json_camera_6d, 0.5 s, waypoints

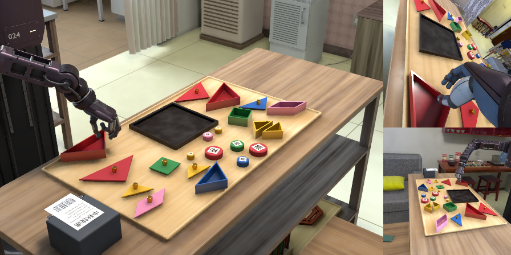R -243 19 1511, -8 87 49, 99 -1 17, 21, tips 12 22 104, 20 56 105, 5 56 105, -8 34 56, -18 33 50. Base. Camera 838, -1 -86 -51
{"arm": {"position": [-0.243, 0.019, 1.511], "rotation": [-0.151, -0.500, 0.853, 0.985, -0.008, 0.170], "gripper": 0.021, "thumb": [0.012, 0.022, 0.104], "index": [0.020, 0.056, 0.105], "middle": [0.005, 0.056, 0.105], "ring": [-0.008, 0.034, 0.056], "little": [-0.018, 0.033, 0.050]}, "base": [0.000, 0.000, 0.000]}

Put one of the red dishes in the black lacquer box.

{"arm": {"position": [-0.243, 0.025, 1.515], "rotation": [-0.151, -0.500, 0.853, 0.985, -0.008, 0.170], "gripper": 0.012, "thumb": [0.012, 0.028, 0.104], "index": [0.020, 0.050, 0.105], "middle": [0.005, 0.051, 0.105], "ring": [-0.009, 0.034, 0.056], "little": [-0.018, 0.033, 0.050]}, "base": [0.000, 0.000, 0.000]}
